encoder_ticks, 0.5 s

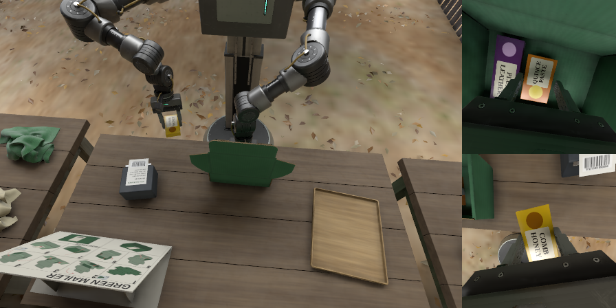R joints 89 44 -108 121 -66 -23 -34, 476 -263 939, 25 7 -97, 29 -96 0, 57. L joints 81 -2 -121 72 -56 -15 -15, 573 35 831, 27 2 -96, -2 -100 -3, 63. Torso joints 816. Base. Camera 1075 27 1690, -54 -4 -84, -9 100 1
3056,2548,818,3421,1301,1784,1661,57,2973,2026,676,2868,1410,1880,1876,63,816,0,0,2048

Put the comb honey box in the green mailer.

3039,2288,848,3260,1236,1801,1894,53,3099,2144,749,3150,1318,1872,1962,63,816,0,0,2048
